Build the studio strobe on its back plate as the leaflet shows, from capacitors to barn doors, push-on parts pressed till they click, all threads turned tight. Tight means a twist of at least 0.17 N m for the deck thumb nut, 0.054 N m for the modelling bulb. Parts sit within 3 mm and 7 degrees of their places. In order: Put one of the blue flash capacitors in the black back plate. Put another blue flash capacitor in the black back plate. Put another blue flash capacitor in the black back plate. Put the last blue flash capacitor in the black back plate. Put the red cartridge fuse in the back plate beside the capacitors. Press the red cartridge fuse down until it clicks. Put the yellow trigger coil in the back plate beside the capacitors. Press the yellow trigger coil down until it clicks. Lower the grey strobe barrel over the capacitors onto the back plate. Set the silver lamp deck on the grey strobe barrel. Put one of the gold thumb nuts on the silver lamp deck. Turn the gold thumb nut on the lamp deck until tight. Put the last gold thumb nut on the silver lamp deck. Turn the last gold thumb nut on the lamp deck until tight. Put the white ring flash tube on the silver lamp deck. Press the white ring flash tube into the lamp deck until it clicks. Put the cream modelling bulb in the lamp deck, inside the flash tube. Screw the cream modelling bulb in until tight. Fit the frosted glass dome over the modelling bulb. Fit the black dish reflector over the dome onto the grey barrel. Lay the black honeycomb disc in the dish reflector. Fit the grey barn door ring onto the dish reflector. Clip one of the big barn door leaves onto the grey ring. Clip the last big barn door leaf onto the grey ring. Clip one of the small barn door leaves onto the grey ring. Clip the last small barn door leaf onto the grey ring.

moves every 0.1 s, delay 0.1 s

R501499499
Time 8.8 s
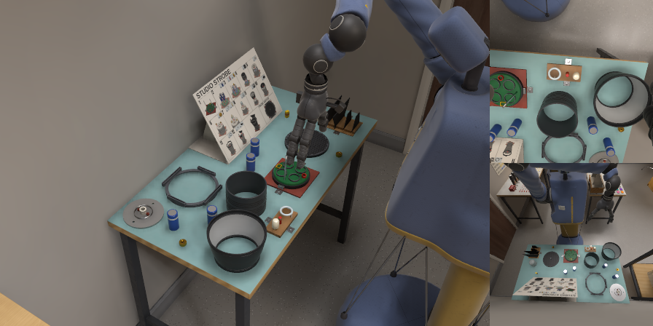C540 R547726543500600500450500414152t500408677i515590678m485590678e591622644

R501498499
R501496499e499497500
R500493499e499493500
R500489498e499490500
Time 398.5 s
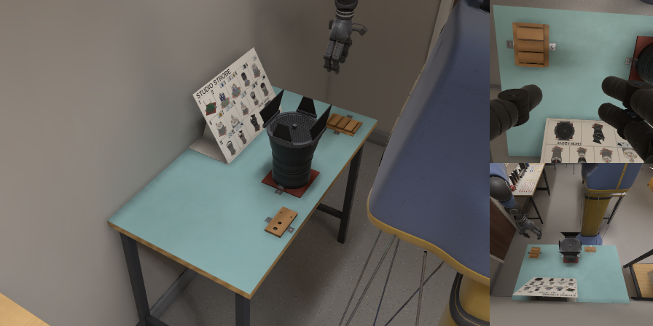C540 R585736674500600499448499415059t500459676i515540678m485540678e690628658

hold
hold
hold
hold
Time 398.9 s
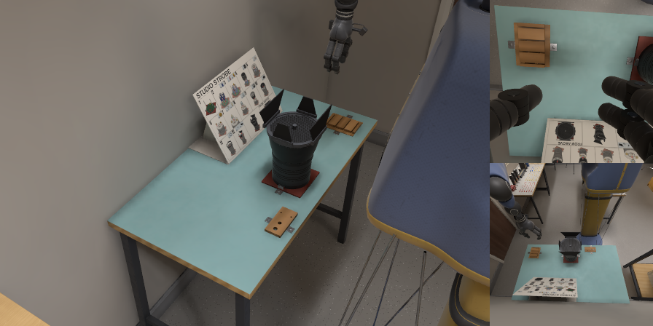C540 R585736674500600500448500415059t500459676i515540678m485540678e690628658

hold
hold
hold
hold
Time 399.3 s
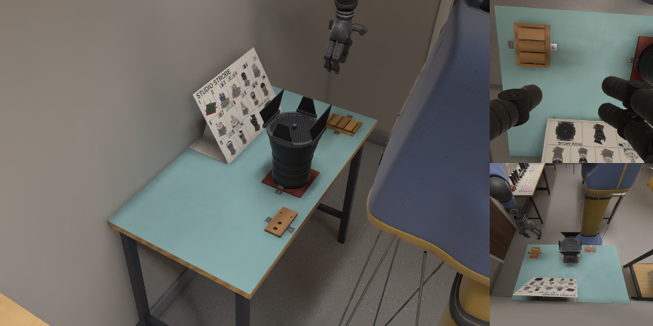C540 R585736674500600500448500415059t500459676i515540678m485540678e690628658

hold
hold
hold
hold
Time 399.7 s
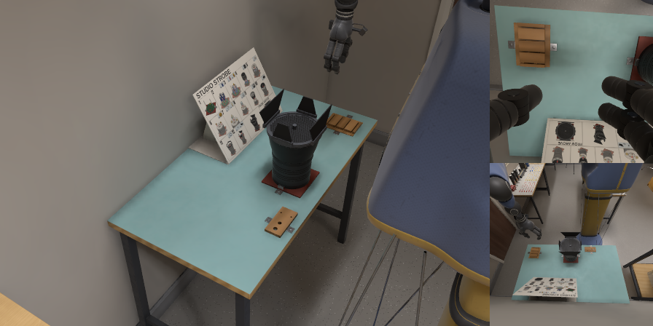C540 R585736674500600500448500415059t500459676i515540678m485540678e690628658

done
